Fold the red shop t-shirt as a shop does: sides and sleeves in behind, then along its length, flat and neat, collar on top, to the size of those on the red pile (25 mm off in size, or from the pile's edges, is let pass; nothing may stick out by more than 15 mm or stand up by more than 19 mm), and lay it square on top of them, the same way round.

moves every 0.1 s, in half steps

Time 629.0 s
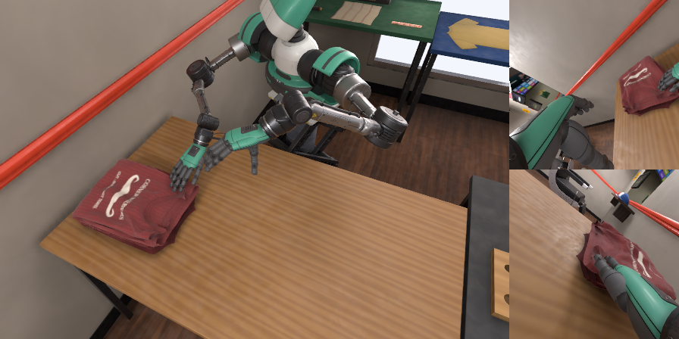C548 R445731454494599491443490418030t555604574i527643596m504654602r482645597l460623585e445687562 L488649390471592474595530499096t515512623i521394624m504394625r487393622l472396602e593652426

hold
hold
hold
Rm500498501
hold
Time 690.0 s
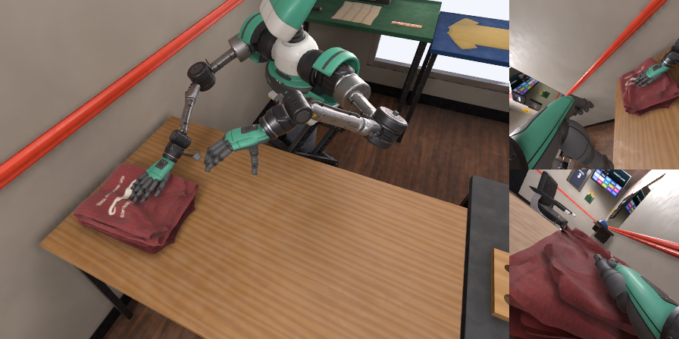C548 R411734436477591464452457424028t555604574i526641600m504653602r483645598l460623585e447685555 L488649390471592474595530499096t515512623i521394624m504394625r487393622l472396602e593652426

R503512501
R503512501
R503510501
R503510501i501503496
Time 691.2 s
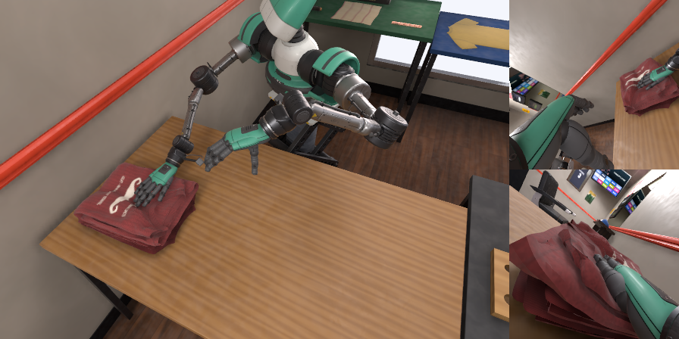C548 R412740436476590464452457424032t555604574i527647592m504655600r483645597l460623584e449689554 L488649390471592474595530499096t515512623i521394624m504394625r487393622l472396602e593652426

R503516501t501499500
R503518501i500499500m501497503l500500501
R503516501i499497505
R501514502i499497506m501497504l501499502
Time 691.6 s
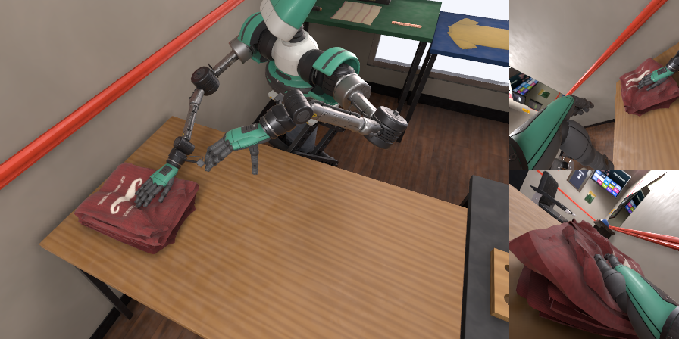C548 R412742436476590463452456424032t555604574i528647591m504655600r483645597l460624584e450690554 L488649390470592474595530499096t515512623i521394624m504394625r487393622l472396602e593652426

Ri499497505r499499501l501500500
Ri499497505m501496505
Ri499496505l500500499
Ri499496505
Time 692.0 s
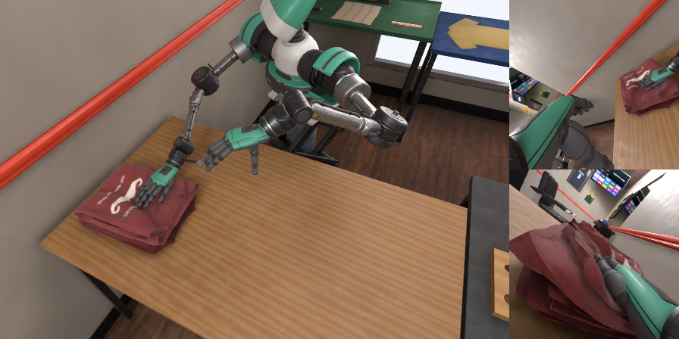C548 R412742436476590463452456424030t555604574i527644596m504654602r482645597l461623585e450690554 L489649390471592474595530499096t515512623i521394624m504394625r487393622l472396602e593652426

Ri499497504m501496504r499499502
Rt502499501l499500499
hold
R501508502r500498501l499500498
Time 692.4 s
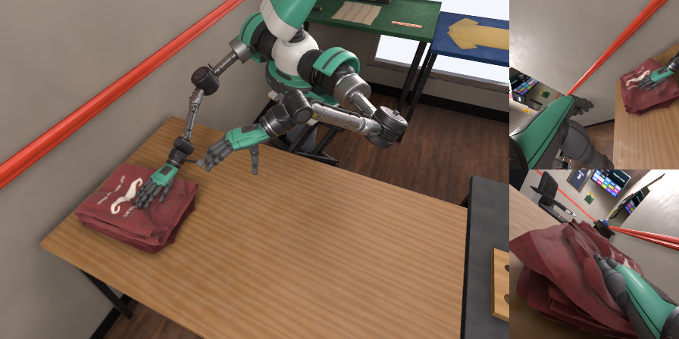C548 R412742436476590463452456424029t556604574i527643597m504653602r482645598l460622586e450690554 L489649390471592474595530499096t515512623i521394624m504394625r487393622l472396602e593652426

R501490502l500501497
R500470500r500499500l500502495e486476504
R500458500m501498502l499503494
R502454499r500501499
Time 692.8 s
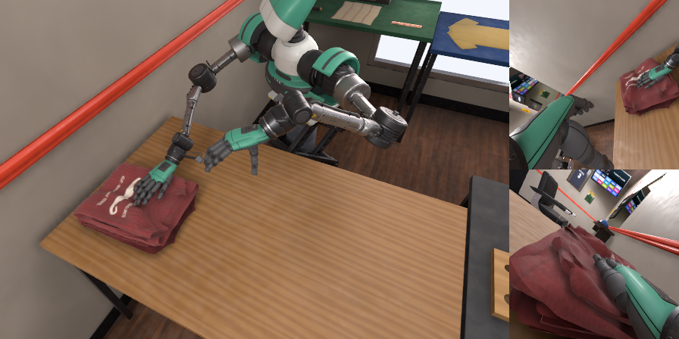C548 R412736436477590464452457424028t557603575i526642599m505650605r482644598l460624582e448687555 L488649390471592474595530499096t515512623i521394624m504394625r487393622l472396602e593652426

R511470495t499501500i500501499m500502498l500499501
R521486488500498500500i501502498m499503497l501497505
R539498479
R553498472500496500500t501500500l500499502
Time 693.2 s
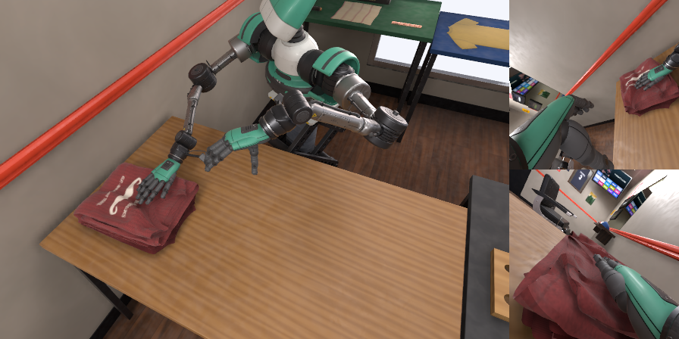C548 R418733433477590464452457423030t556604575i527644597m504653602r482645597l460622586e448686554 L488649390471592474595530499096t515512623i521394624m504394625r487393622l472396602e593652426

R559498470t500500499l500501500
R553498475500498500500t501500500l500501499e513500480
R532500486t499500500
R511498495500498500500t499501500
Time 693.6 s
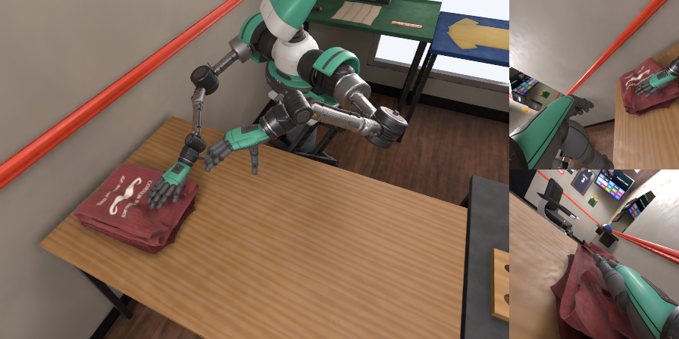C548 R427733429478591464453458422031t558603574i527644597m504653602r482645597l460621588e450687550 L488649390471592474595530499096t515512623i521394624m504394625r487393622l472396602e594652426

Rl500499501
Rl500499501
Rl500503496
Rl499504495
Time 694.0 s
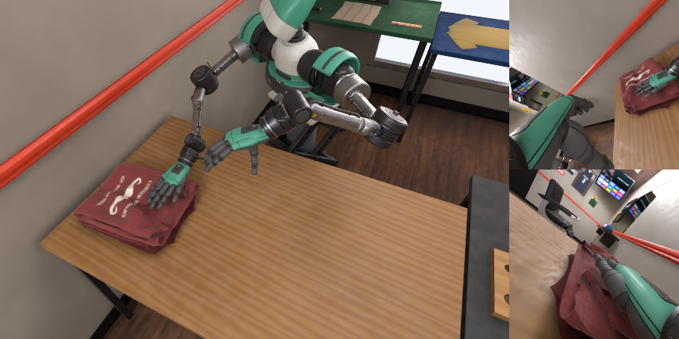C548 R427733429478591464454458422030t556604574i527644597m504653602r482645597l461620589e450687550 L488649390471592474595530499096t515512623i521394624m504394625r487393622l472396602e594652426

R500502500t499500500
R500506500
R503508501
R501510502
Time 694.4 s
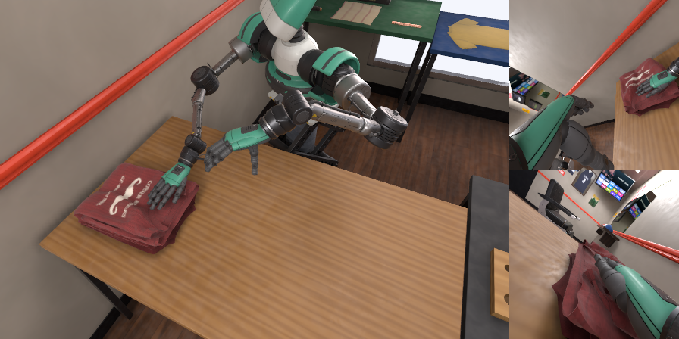C548 R427734429478591464454458422030t555604574i527644597m504653602r482645597l460621588e451687550 L488649390471592474595530499096t515512623i521394624m504394625r487393622l472396602e594652426

R501510502l500499501
R503510501l500502497
R503510501
R503510501
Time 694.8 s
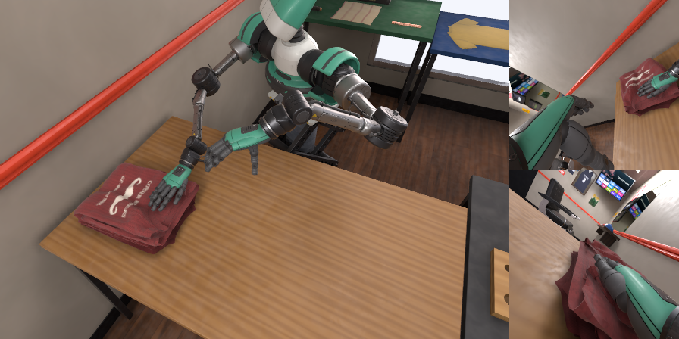C548 R428736429478591464454458422030t555604574i527644597m504653602r482645597l461620588e451688550 L488649390471592474595530499096t515512623i521394624m504394625r487393622l472396602e594652426

R502510499
R502510499
R503510501
R501510502
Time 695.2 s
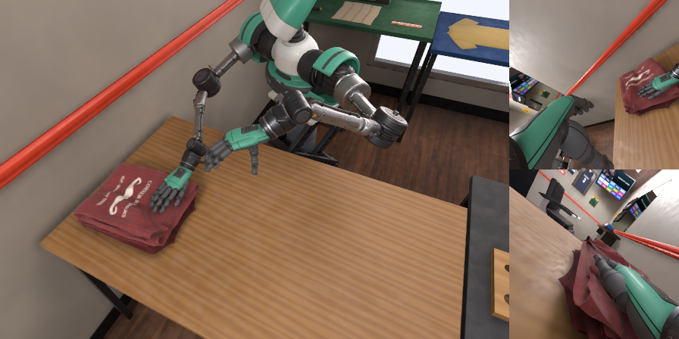C548 R428738429478591464454457422030t555604574i527644597m504653602r482645597l461621588e452689549 L488649390471592474595530499096t515512623i521394624m504394625r487393622l472396602e594652426

R501510502
R501512502
R501512502
R501512502l500499500
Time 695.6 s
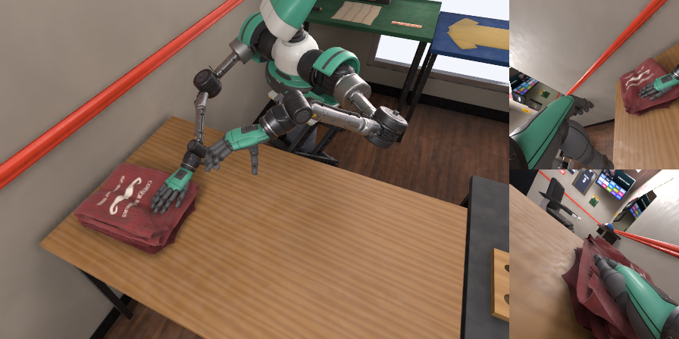C548 R428741429478590464454457422030t555604574i527644597m504654601r482645597l461621588e453691549 L488649390471592474595530499096t515512623i521394624m504394625r487393622l472396602e594652426

R503512501l499502496
R502512499r501500501l499503495
R502514499l499504494
R501516502r501499502l500500498
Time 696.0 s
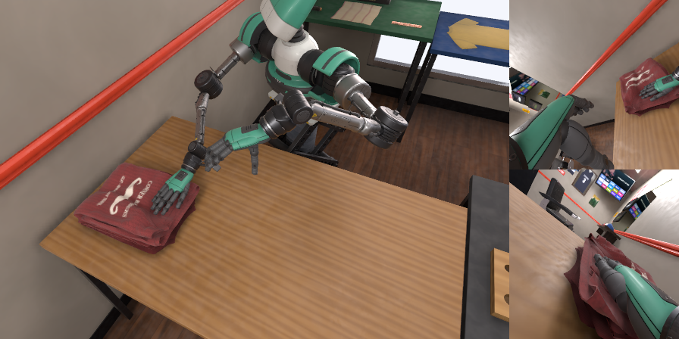C548 R428742429477590463454457422030t555604574i527644597m504655600r482646596l460623586e454692549 L488649390471592474595530499096t515512623i521394624m504394625r487393622l472396602e594652426

R501518502t501500501i499500499m500498502l500501497
R501520502i499499499r501499501l500500497
R503520501m500497503r501500500l499501495
R501518502i500499499l499502494
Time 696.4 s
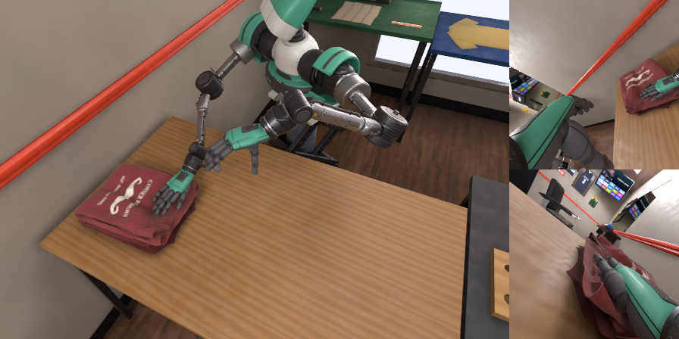C548 R429743429477590463454456423030t555604574i526644595m504654601r482646597l460623582e455693549 L489649390470592474595530499096t515512623i521394624m504394625r487393622l472396602e594652426

Rm501497503r500501499l499503495
Ri501499501m501497504l499502498
Ri501499502r501499500l499500501
Rl500499503
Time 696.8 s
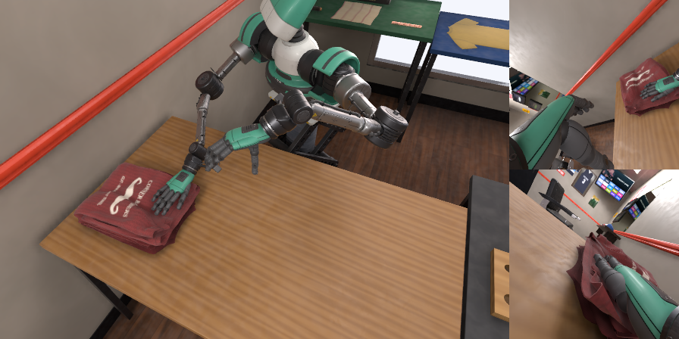C548 R429743429477590462454456423030t556604574i527644595m504655600r482647595l459626579e455693549 L489649390471592474595530499096t515512623i521394624m504394625r487393622l472396602e594652426

R501514502503500498500i501498503m501496505r501496502l500498503
Rr500495504l500497504
Ri500498503m501496505l500499502
Ri500498503m501496505r500497504l500499502
R500502500l501498503
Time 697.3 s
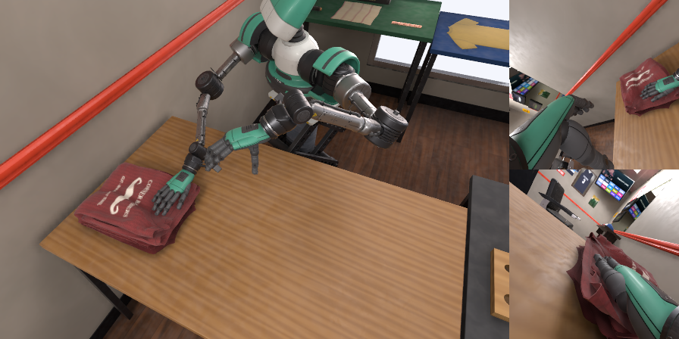C548 R429743429478590463454456423030t556604574i527644597m504654602r483645596l459625582e455693549 L489649390470592474595530499096t515512623i521394624m504394625r487393622l472396602e594652426

R500486500r500497505l501497504
R498470501m501497503l501497504
R498458501r499497504e482474505
R500446500i500500499r499499502l500500501e479468504
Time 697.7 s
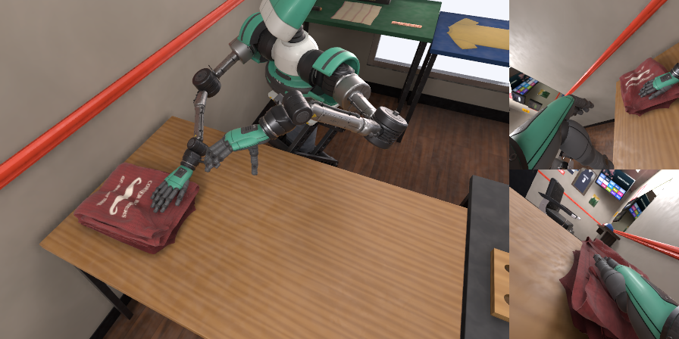C548 R429736429478591464454457422028t556604575i527642598m505651605r482642601l460622586e452690550 L488649390471592474595530499096t515512623i521394624m504394625r487393622l472396602e593652426

R500436500i500501499m500502498r500502498l500501499e482468505
R501434502m499503497r500503497e481470508
R502430506500502500500i500501499r500502497e482470509
R505432511500504500500e482472512
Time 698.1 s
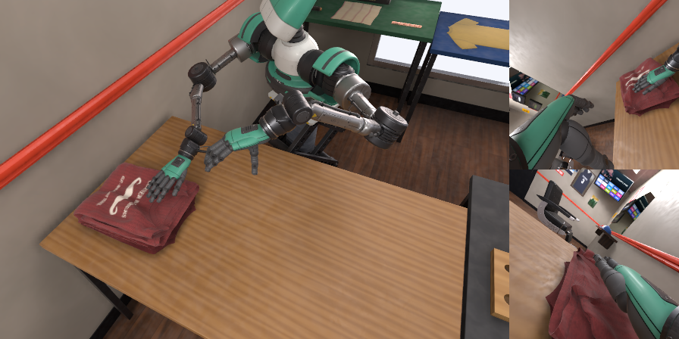C548 R429723430478591464453458422030t556604575i527643597m504654602r482644598l460623585e448684551 L488649390471592474595530499096t515512623i521394624m504394625r487393622l472396602e593652426

R504426514500504500500m500501499
R509430518500506500500m500500499
R510428522500506500500
R513432527500508500500
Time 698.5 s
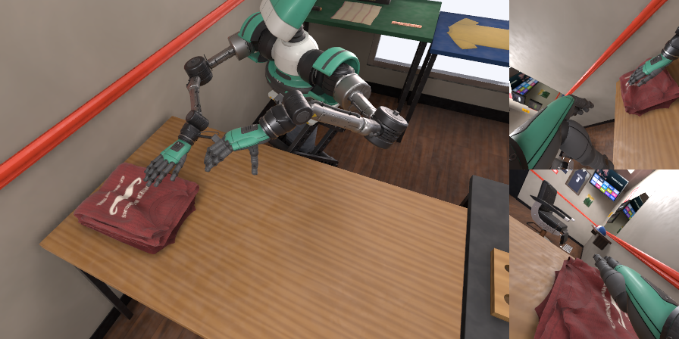C548 R431708434476590464450457425030t556604575i527643597m504653602r482645597l460623585e445679554 L488649390471592474595530499096t515512623i521394624m504394625r487393622l472396602e594652426

R513432530500508500500e484472515
R515436531502508499500e486472514
R514438532502508499500e487474513
R517446532500510500500m500500501e489478512
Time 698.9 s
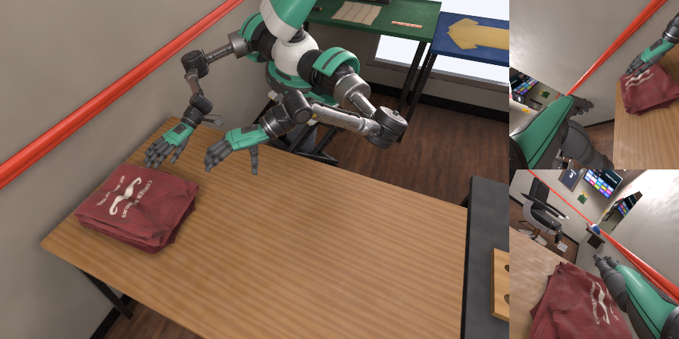C548 R434695441474591466445458428030t556604575i527643597m504654601r482645597l460623585e442673558 L488649390471592474595530499096t515512623i521394624m504394625r487393622l472396602e594652426

R514450532500510500500
R514456529502508499500
R512462526502506499500m500499500
R509476518500504500500
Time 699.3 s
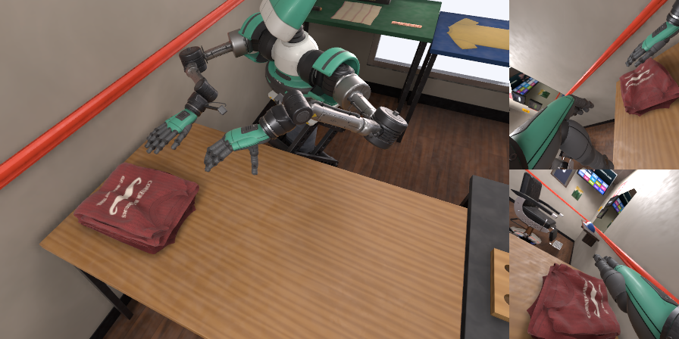C548 R437686447473591468441458431030t556604575i527643597m504653603r482645597l460623585e440670560 L488649390471592474595530499096t515512623i521394624m504394625r487393622l472396602e593652426

R503488508500502500500
hold
hold
hold
hold
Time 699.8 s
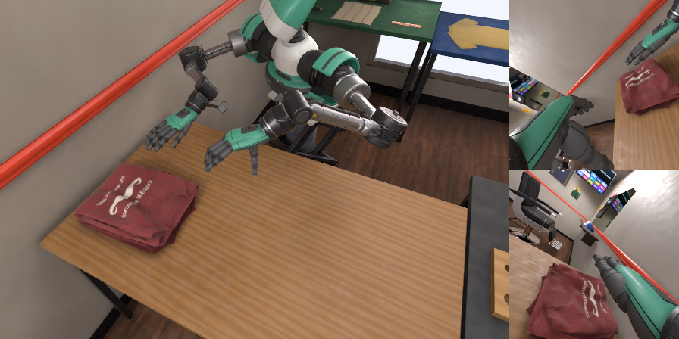C548 R437686448473591468441458431030t556604575i527643597m504653602r482645597l460623585e440669560 L488649390471592474595530499096t515512623i521394624m504394625r487393622l472396602e593652426

hold
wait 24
B500498504
B502493515
B505485532
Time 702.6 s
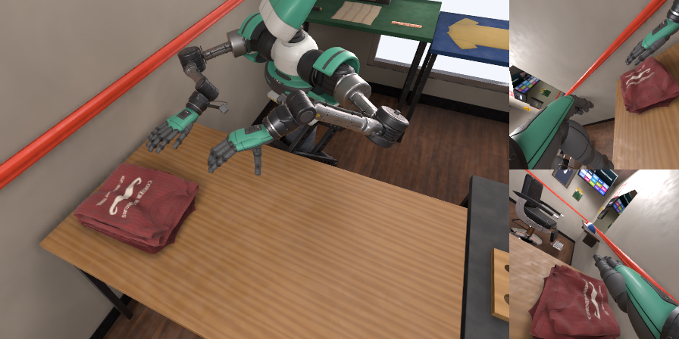C548 R439685445473591467443458429030t556604575i527643597m504653602r482645597l460623585e439669559 L492649389471592473595530502096t515512623i521394624m504394625r487393622l472396602e595652427

B507478547
B509472559
B510468567
B511467572
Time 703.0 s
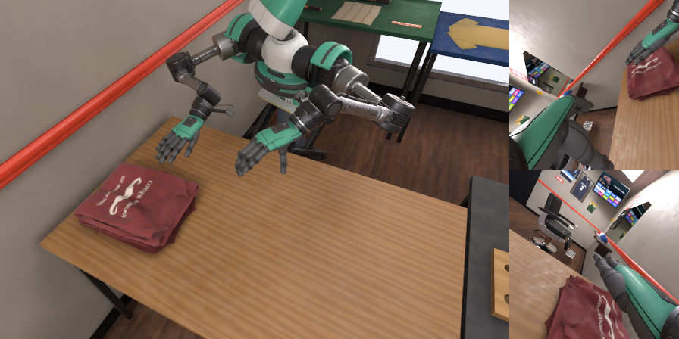C548 R448686434480591463456458421030t556604575i527643597m504653602r482645597l460623585e429669547 L510649388477592468594530518096t515512623i521394624m504394625r487393622l472396602e604652442

B511468571
B510470565
B508474555
B506481542
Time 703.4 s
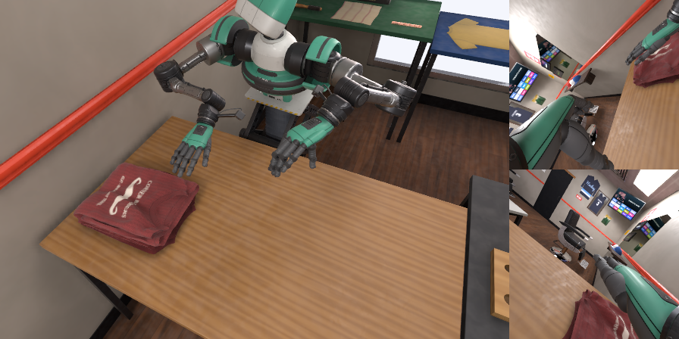C548 R459686424487591460471458414030t556604575i527643597m504653602r482645597l460623585e420669531 L528649390483592465589530535096t515512623i521394624m504394625r487393622l472396602e612652461

B504488526
B501495511
hold
hold
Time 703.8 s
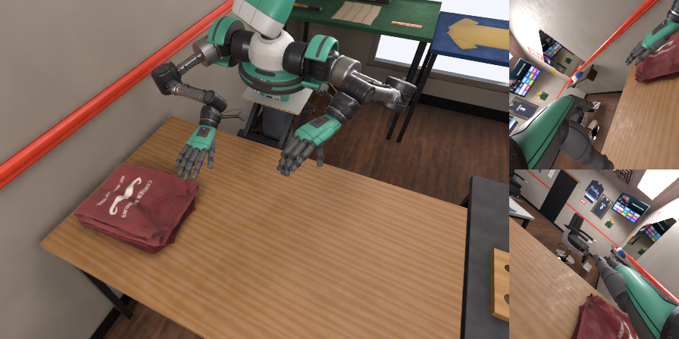C548 R462686422488591460474458413030t556604575i527643597m504653602r482645597l460623585e419669526 L532649390484592464588530537096t515512623i521394624m504394625r487393622l472396602e614652466

hold
hold
hold
hold
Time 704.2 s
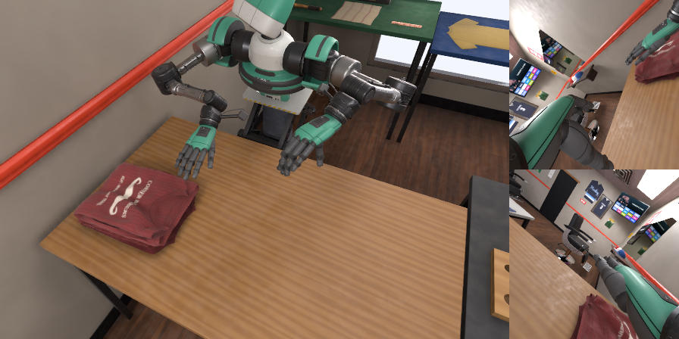C548 R462686422488591460474458413030t556604575i527643597m504653602r482645597l460623585e419669526 L532649390484592464588530537096t515512623i521394624m504394625r487393622l472396602e614652465

hold
hold
R484506487500502500500
R468514473500504500500
R457518464500506500500
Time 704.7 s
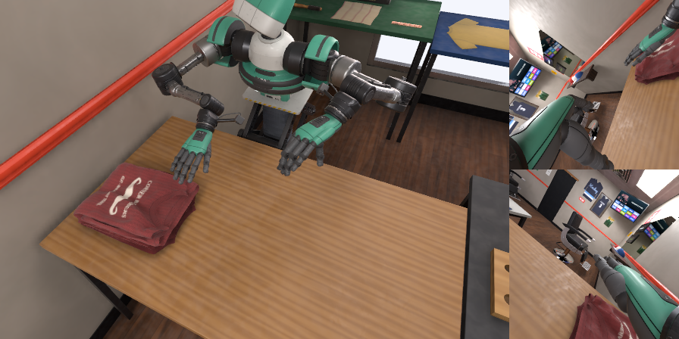C548 R458688419487591460472458414030t556604575i527643597m504653602r482645597l460623585e419670526 L532649391484592464588530537096t515512623i521394624m504394625r487393622l472396602e614652466

R450520461498508501500
R444522458498508501500
R438526457498508501500e507502493
R434526458498508501500e507500493
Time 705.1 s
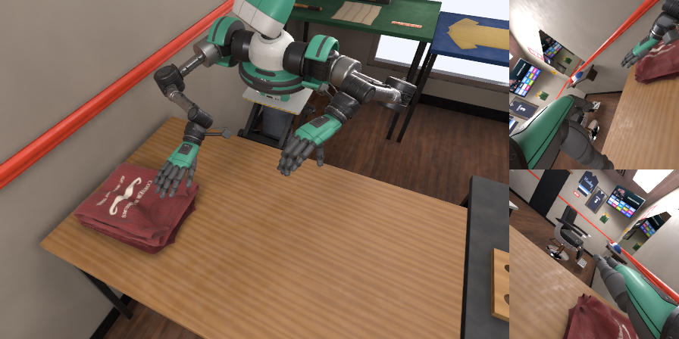C548 R445692409484591461467458416030t556604575i527643597m504653602r482645597l460623585e421671525 L532649390484592464588530537096t515512623i521394624m504394625r487393622l472396602e614652465

R431526461498508501500e507502493
R427528466498508501500e508506494
R424530471498508501500e507506496
R422530480498508501500
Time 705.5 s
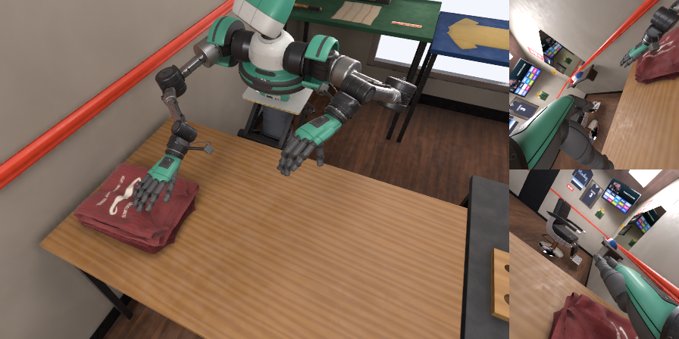C548 R430698402482590461463457418030t556604575i527643597m504653602r482645597l460623585e423671523 L532649390484592464588530537096t515512623i521394624m504394625r487393622l472396602e614652466

R423532489500508500500
R422530499499506498500
R422528509498506501500
R419528520498506501500
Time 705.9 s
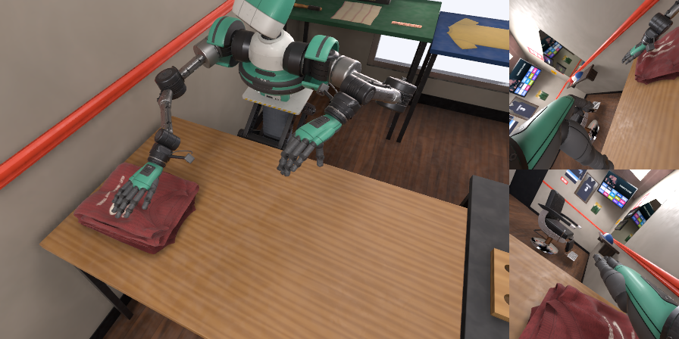C548 R414705402480590462459457420030t556604575i527643597m504653602r482645597l460623585e422674525 L532649390484592464588530537096t515512623i521394624m504394625r487393622l472396602e614652465

R420528524
R417526526500504500500e477502527
R415526527500504500500e478500524
R415526527500504500500e482502524
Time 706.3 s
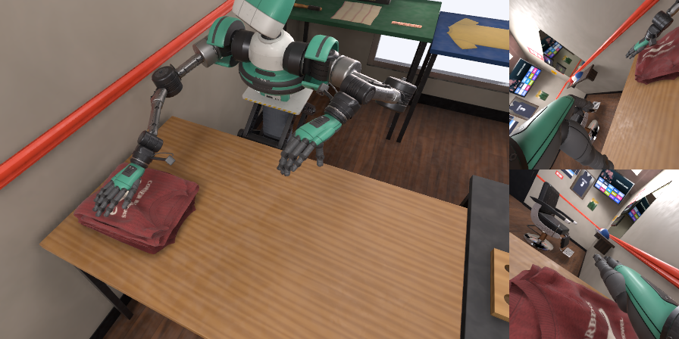C548 R396710408479590462457457421030t556604575i527643597m504653602r482645597l460623585e417675530 L532649390484592464588530537096t515512623i521394624m504394625r487393622l472396602e614652465

R418528528500504500500e486504522
R422524527
R425526528500504500500
R431524526500504500500
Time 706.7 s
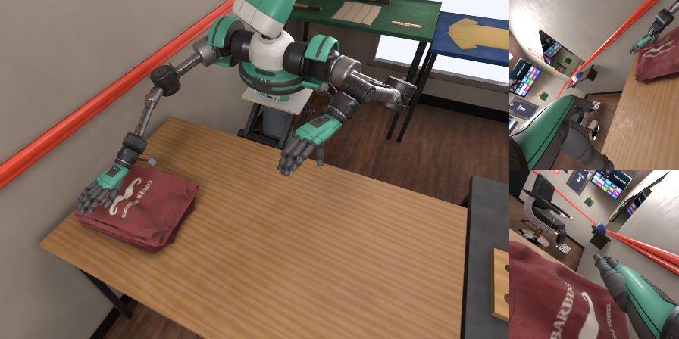C548 R379716413478590463454457422030t556604575i527643597m504653602r482645597l460623585e415676534 L532649390484592464588530537096t515512623i521394624m504394625r487393622l472396602e614652465

R437524525500506500500
R443524526
R450522526500504500500
R455520523500504500500
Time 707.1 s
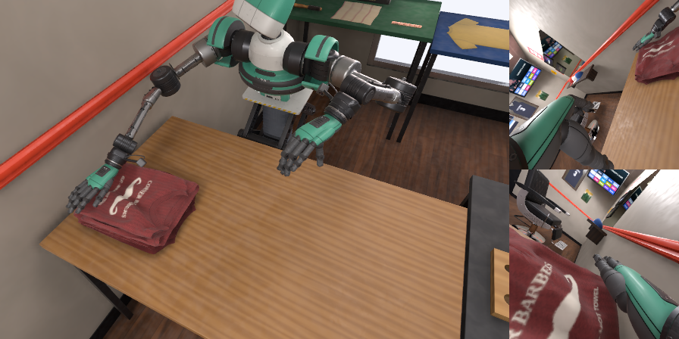C548 R368721418477590463452457424030t556604575i527643597m504653602r482645597l460623585e414677535 L532649390484592464588530537096t515512623i521394624m504394625r487393622l472396602e614652465

R464516519500504500500
R479508512
R492502506
hold
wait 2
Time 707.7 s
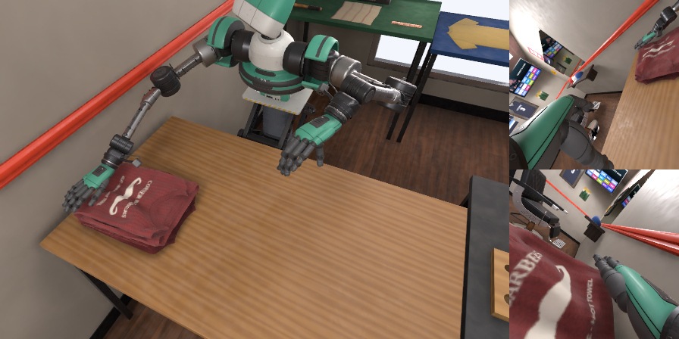C548 R364723420477590464451457424030t556604575i527643597m504653602r482645597l460623585e414678536 L532649390484592464588530537096t515512623i521394624m504394625r487393622l472396602e614652465

R500504500
R500508500
R500512500
R500512500
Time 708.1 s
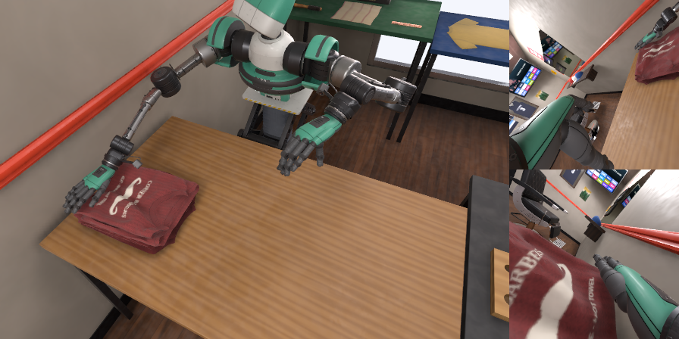C548 R364724420477590463451457424030t556604575i527643597m504653602r482645597l460623585e414678535 L532649390484592464588530537096t515512623i521394624m504394625r487393622l472396602e614652465

R501512502
R501510502
R500510500
R500510500
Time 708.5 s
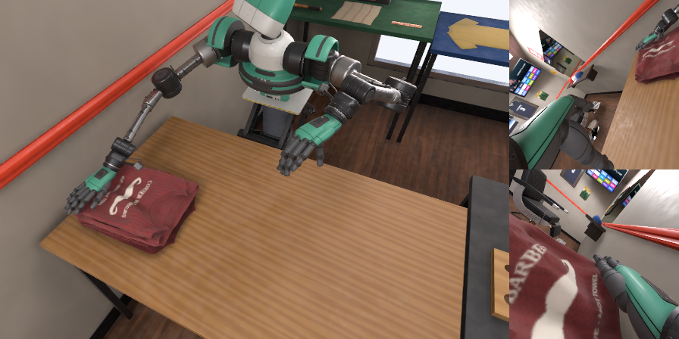C548 R364727420477590464451457424030t556604575i527643597m504653602r482645597l460623585e415679535 L532649390484592464588530537096t515512623i521394624m504394625r487393622l472396602e614652465

R498512501
R498512501
R501510502
R501510502
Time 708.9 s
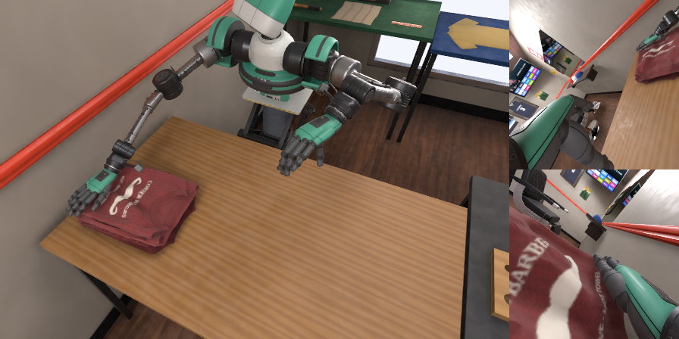C548 R364729420477590464451457424030t556604575i527643597m504653602r482645597l460623585e416680534 L532649390484592464588530537096t515512623i521394624m504394625r487393622l472396602e614652465

R498512501
R500512500
R501512502
R499510503
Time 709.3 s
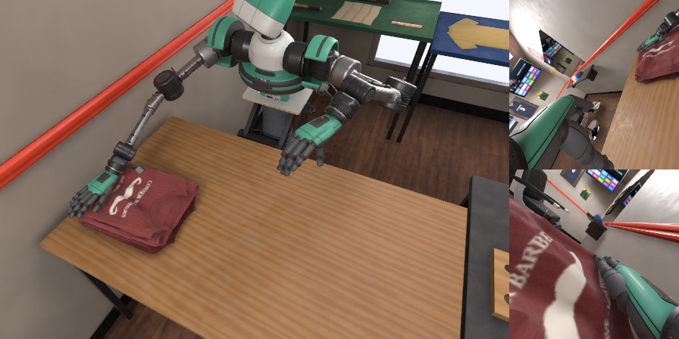C548 R364732420477590464451457424030t556604575i527643597m504653602r482645597l460623585e417681534 L532649390484592464588530537096t515512623i521394624m504394625r487393622l472396602e614652465

R498510501
R500510500
R500512500
R500512500
